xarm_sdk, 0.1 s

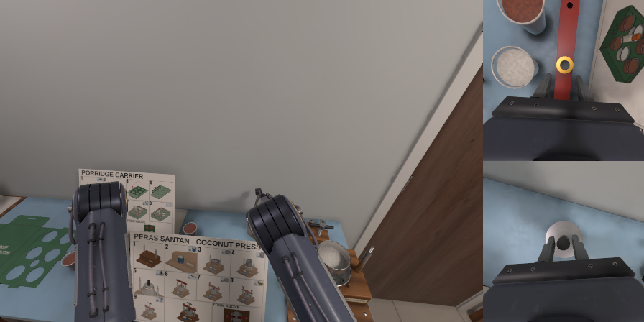R 630 -3 48, 34 12 -93, 34 -94 0, 34. L 467 584 18, -1 34 -94, 100 4 0, 47. Base. Camera 61 11 802, 80 8 -59, 10 -100 0
right.set_servo_cartesian([630.4, -2.9, 48.4, 180.0, -21.1, 20.2])
right.set_gripper_position(263)
left.set_servo_cartesian([467.1, 583.9, 18.0, 180.0, -19.9, 92.2])
left.set_gripper_position(366)
base.move(0.0, 0.0, 0.0)

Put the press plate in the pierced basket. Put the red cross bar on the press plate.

right.set_servo_cartesian([630.3, -3.0, 48.6, 180.0, -21.2, 20.1])
right.set_gripper_position(96)
left.set_servo_cartesian([466.8, 583.9, 17.7, 180.0, -19.9, 92.2])
left.set_gripper_position(172)
base.move(-0.1, -0.1, 0.0)
